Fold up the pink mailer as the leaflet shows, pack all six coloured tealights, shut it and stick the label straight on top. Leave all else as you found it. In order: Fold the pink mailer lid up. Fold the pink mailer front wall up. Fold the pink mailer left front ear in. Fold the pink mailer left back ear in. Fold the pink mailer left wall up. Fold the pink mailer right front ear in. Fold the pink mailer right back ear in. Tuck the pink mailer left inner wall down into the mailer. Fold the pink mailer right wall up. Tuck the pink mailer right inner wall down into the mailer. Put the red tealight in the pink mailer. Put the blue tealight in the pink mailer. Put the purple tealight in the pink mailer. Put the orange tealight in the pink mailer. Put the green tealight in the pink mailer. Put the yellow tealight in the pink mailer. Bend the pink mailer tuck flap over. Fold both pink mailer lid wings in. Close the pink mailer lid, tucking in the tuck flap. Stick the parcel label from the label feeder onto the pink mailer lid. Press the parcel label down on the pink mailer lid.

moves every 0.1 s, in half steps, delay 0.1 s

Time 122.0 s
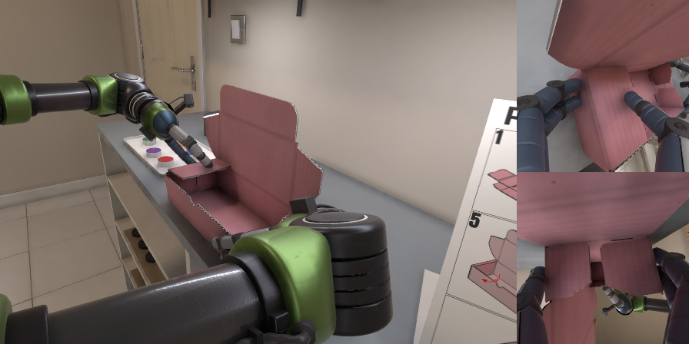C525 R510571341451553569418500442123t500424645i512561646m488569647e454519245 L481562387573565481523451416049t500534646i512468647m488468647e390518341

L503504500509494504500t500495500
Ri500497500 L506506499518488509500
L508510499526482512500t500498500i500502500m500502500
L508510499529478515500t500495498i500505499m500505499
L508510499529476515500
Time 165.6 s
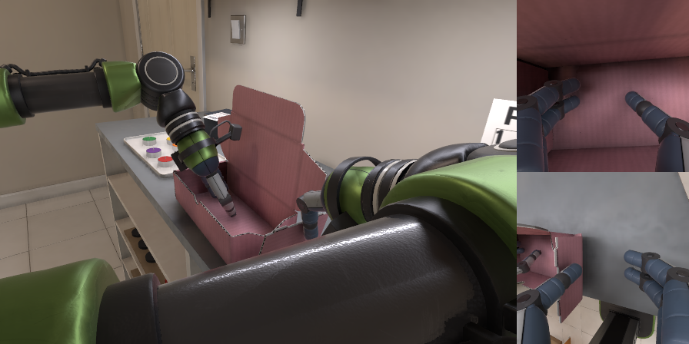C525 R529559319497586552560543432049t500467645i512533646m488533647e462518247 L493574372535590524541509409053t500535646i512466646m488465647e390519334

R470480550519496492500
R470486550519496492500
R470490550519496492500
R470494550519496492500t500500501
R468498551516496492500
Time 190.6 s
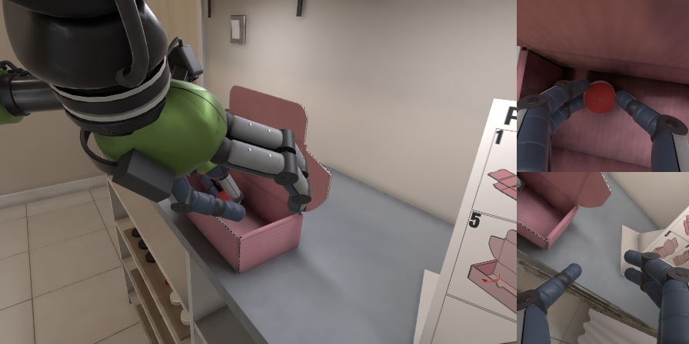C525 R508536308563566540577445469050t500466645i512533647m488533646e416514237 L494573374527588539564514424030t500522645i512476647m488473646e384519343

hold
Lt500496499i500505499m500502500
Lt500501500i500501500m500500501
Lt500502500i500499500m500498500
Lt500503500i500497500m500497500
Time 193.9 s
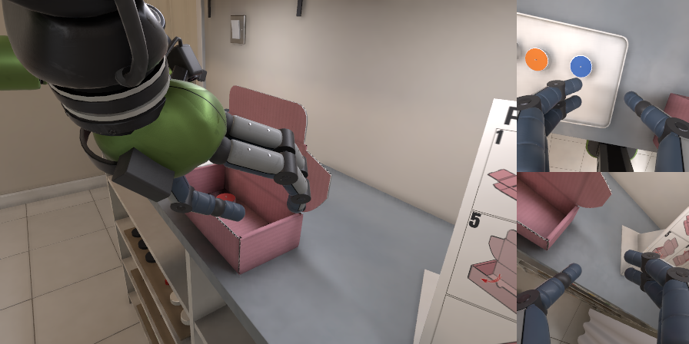C525 R508536308563566540577445469050t500466645i512533647m488533646e416514237 L467557423516597516570500429049t500534645i512468647m488467647e392516361

hold
hold
hold
hold
hold
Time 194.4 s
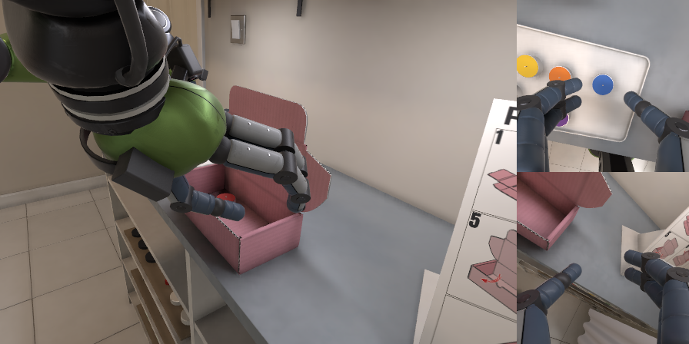C525 R508536308563566540577445469050t500466645i512533647m488533646e416514236 L466558433515598515572500430049t500534645i512468647m488467647e394513367

L498498499
L498504499t500504500i500496500m500496500
L498530499i500495500
L500560497t500504500m500496500
L500574497
L500572497
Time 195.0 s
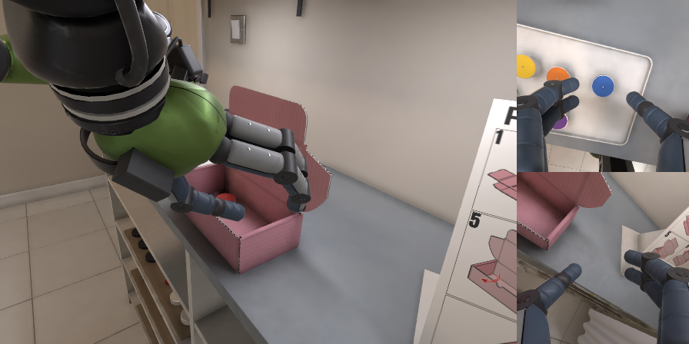C525 R508536308563566540577445469050t500466645i512533647m488533646e416514237 L466561433515598515572500430056t500537645i512464647m488464647e394513367

L498562499
L498552499
L498534499
hold
hold
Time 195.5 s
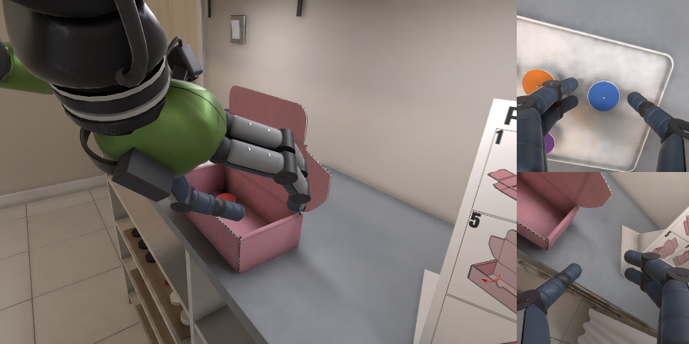C525 R508536308563566540577445469050t500466645i512533647m488533646e416514237 L466574433514598515572500430058t500538645i512463647m488463647e394513367

hold
hold
Lt500496500i500504499m500504500
Lt500495500i500505499m500505500
Lt500495500
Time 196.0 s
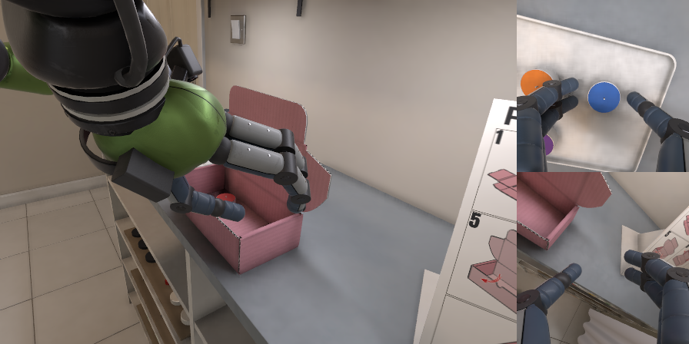C525 R508536308563566540577445469050t500466645i512533647m488533646e416514237 L466574433514598515572500430055t500536645i512465647m488464646e394513367

Lt500495500i500505500
Lt500495500
Lt500495500i500504500m500505500
Lt500495500i500504500m500500501
Lt500495500i500504500
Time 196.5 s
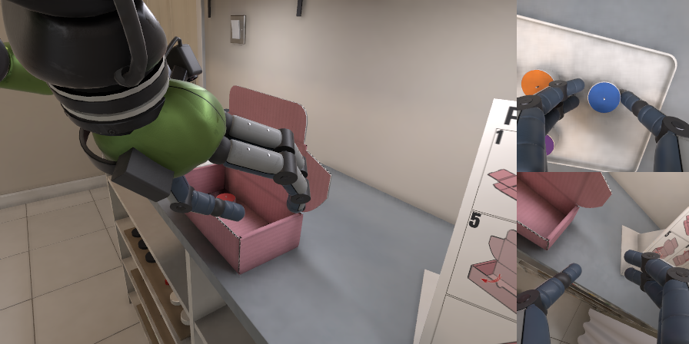C525 R508536308563566540577445469050t500466645i512533647m488533646e416514237 L466574433514598515572501430044t500529645i512471646m488465646e394513367

L500502497t500495500i500504500
Lt500495500i500504500
Lt500495500i500504500
Lt500499500i500501500m500502500
Lt500496498i500503499m500505499
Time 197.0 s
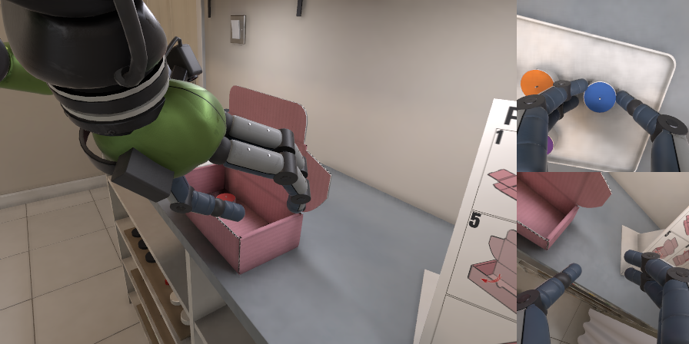C525 R508536308563566540577445469050t500466645i512533647m488533646e416514237 L466574433514598515572500430037t500523646i512475647m488464646e394513367

Lt500493497i500506498m500508499
Li500507498
Lt500493498i500509498
Lm500502500
Li500510498
hold
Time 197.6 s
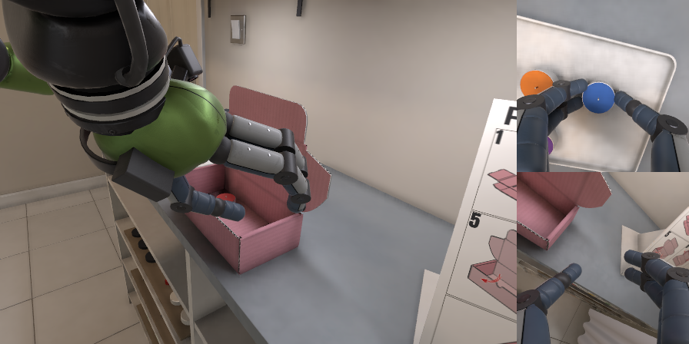C525 R508536308563566540577445469050t500466645i512533647m488533646e416514237 L466574433514598515572500430032t500521644i512474646m488470645e394513367

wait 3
L500498497
L500478497
L500454497
L498418499t500494499m500503500
L497400498
L498416499
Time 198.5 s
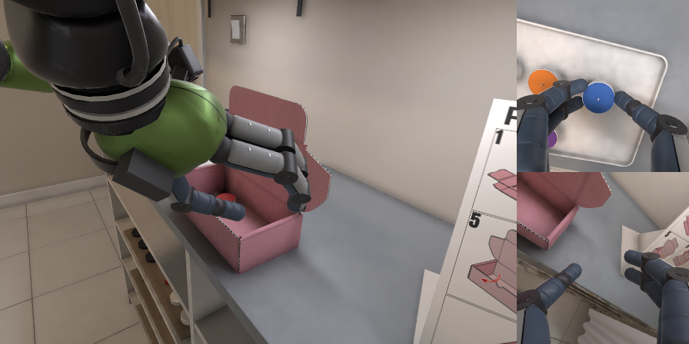C525 R508536308563566540577445469050t500466645i512533647m488533646e416514237 L466569433515598515572500430031t500521644i512474646m488471645e394514367

L498448499
hold
hold
hold
hold
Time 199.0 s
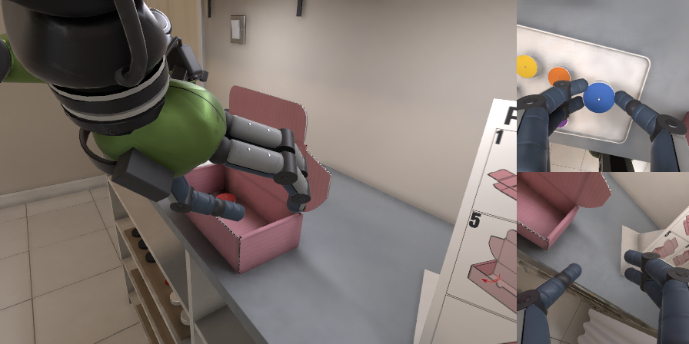C525 R508536308563566540577445469050t500466645i512533647m488533646e416514237 L466558433515598515572500430031t500521645i512475646m488472646e395513367

L504494452501502498500
L508490408504506495500
L511486370506510495500
L514484357506510495500
L513484354505510494500
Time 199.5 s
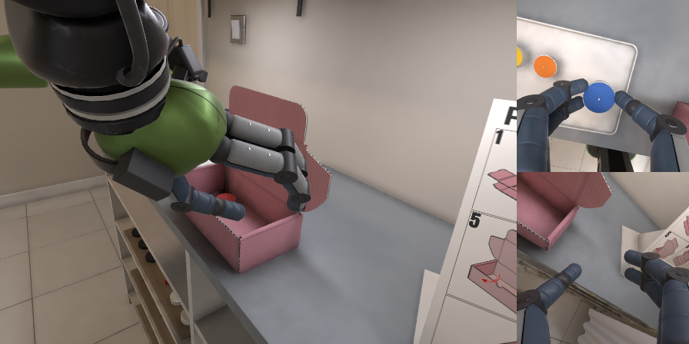C525 R508536308563566540577445469050t500466645i512533647m488533646e416514236 L467557423516597516570500429031t500521645i512475646m488472646e391516360

L513484354505510494500
L513484354505510494500
L515486355505512494500
L526490361504510491500
L540498369506510489500
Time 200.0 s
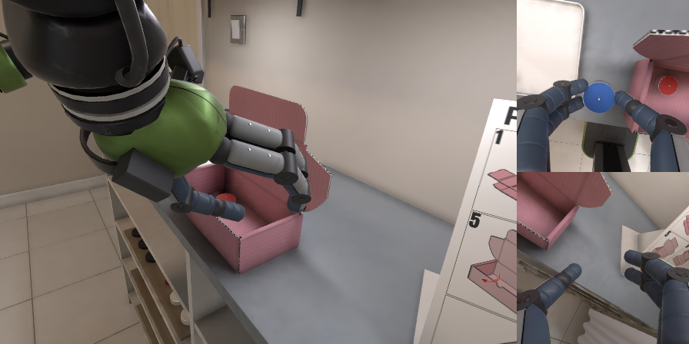C525 R508536308563566540577445469050t500466645i512533647m488533646e416514237 L471554394521596519565501424031t500521645i512475646m488472646e381519345

L563508382508508486500
L583518392509508484500
L596526397511506483500
L600530405511506483500
L591540431509506484500
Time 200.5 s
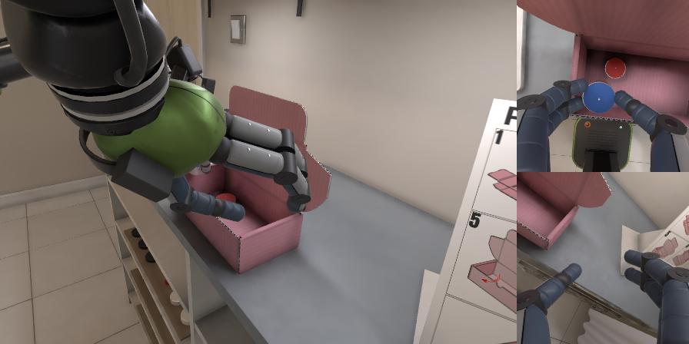C525 R508536308563566540577445469050t500466645i512533647m488533646e416514237 L484556371530593523561500421031t500521645i512475646m488472646e377519342

L576552460
L559566489
L547570508
L529564512
L514552508501500498500
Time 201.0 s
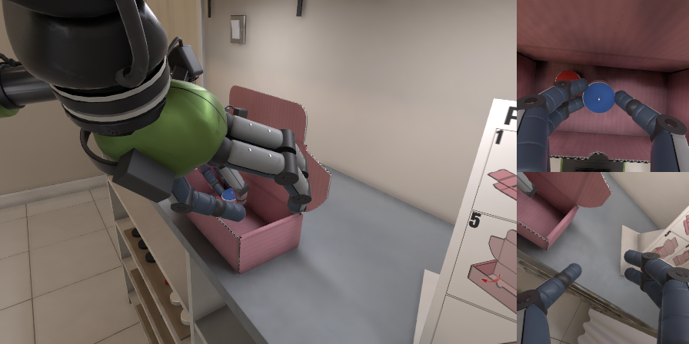C525 R508537308563566540577445469050t500466645i512533647m488533646e416514237 L499567363536589526559500419031t500521645i512475646m488472646e384519343

L503534502501500498500
hold
hold
hold
hold
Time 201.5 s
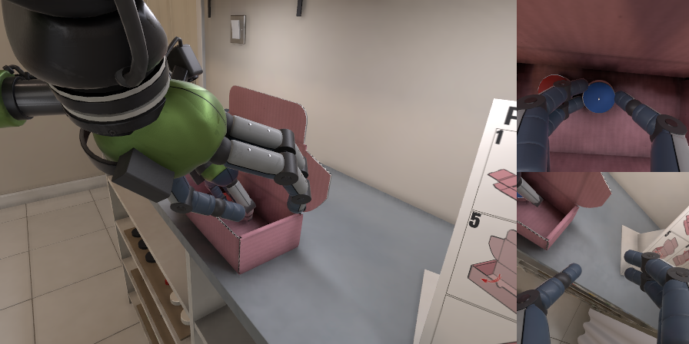C525 R508536308563566540577445469050t500466645i512533647m488533646e416514237 L501574364537589527559500419031t500521645i512475646m488472646e386518343

Lt500495499i500508498
Lt500498500i500503500m500501500
Lt500501500i500499500m500499500
Lt500502500i500498500m500497500
Lt500503500i500497500m500496500
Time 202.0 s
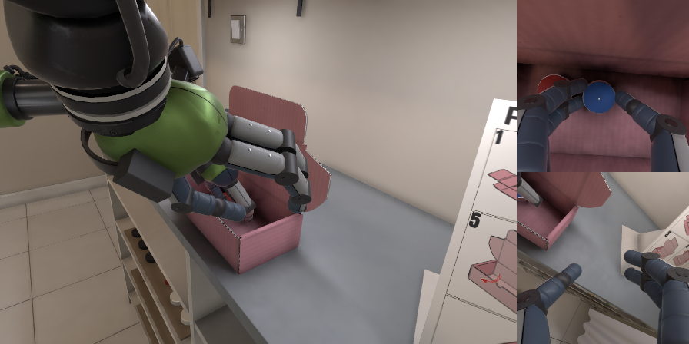C525 R508537308563566540577445469050t500466645i512533647m488533646e416514237 L501574364537589527559500419032t500522645i512474647m488472646e386519344

Lt500504500i500496500m500495500
Lt500509500i500495500m500494501
Lm500496501
Lt500506500m500497501
Lm500497501
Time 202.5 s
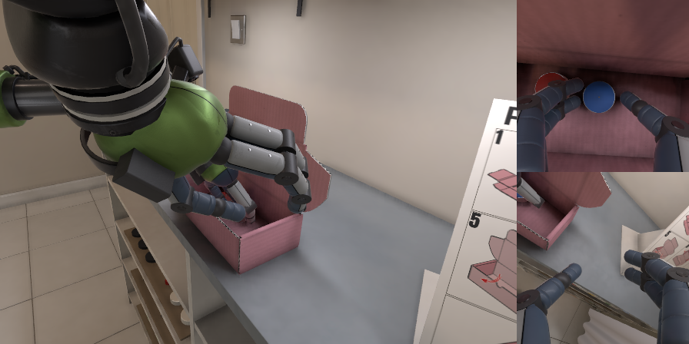C525 R508537308563566540577445469050t500466645i512533647m488533646e416514237 L501574364537589527559500419046t500531645i512469647m488466646e386518343

Lm500497501
Lm500496500
L497496500
L497480500
L496460499
L479430489m500501500
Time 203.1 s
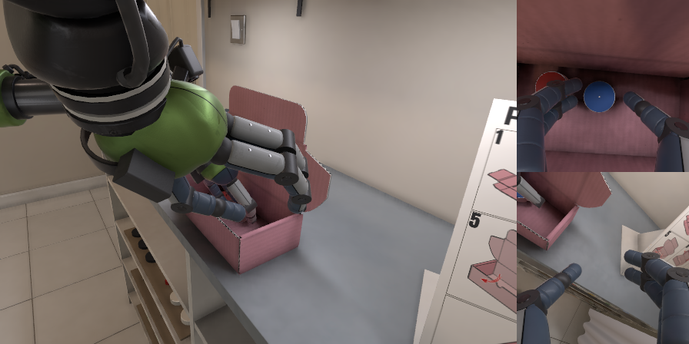C525 R508537308563566540577445469050t500466645i512533647m488533646e416514237 L501572364537589527559500419051t500533645i512468647m488462646e386519343

L456414482m500504500
L429418504496498505500m500505500
L409436536493496510500
L397454569489494514500
L393464587488494516500
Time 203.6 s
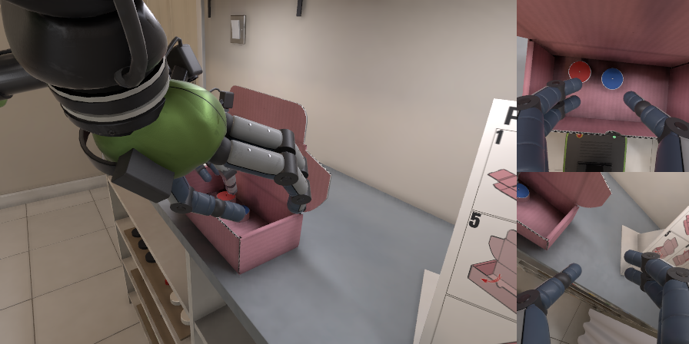C525 R508536308563566540577445469050t500466645i512533647m488533646e416514237 L490558365534590525560500420049t500533645i512468647m488466646e379519342

L393470597488494516500m500501500
L397478602489494517500
L403488610492492514500
L412498619494492511500
L417504625494492508500
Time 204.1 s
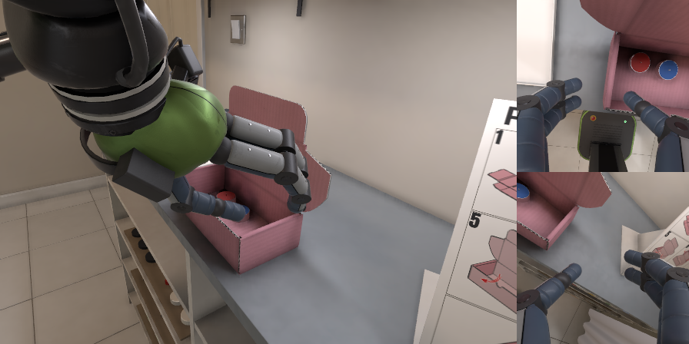C525 R508536308563566540577445469050t500466645i512533647m488533646e416514237 L470554385524595519563499422049t500533645i512468647m488467646e375519341

L422508629495490506500
L422510629495490506500
L423510630497490508500
L422510629497490508500
L422510629497490508500
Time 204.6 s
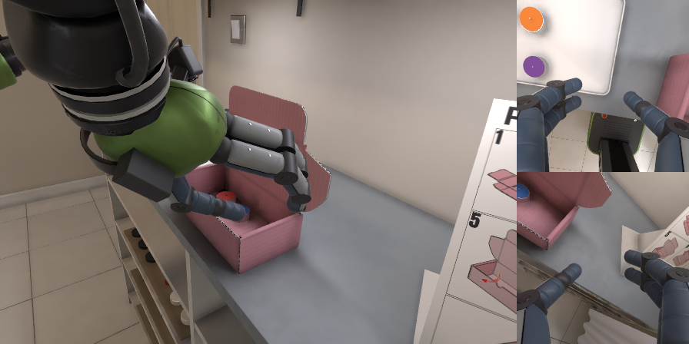C525 R508536308563566540577445469050t500466645i512533647m488533646e416514237 L455555410520597517568499426049t500533645i512468647m488467646e379519346

L422510629495490506500
L426510622496492505500
L445506589499494504500
hold
L487500517500498503500
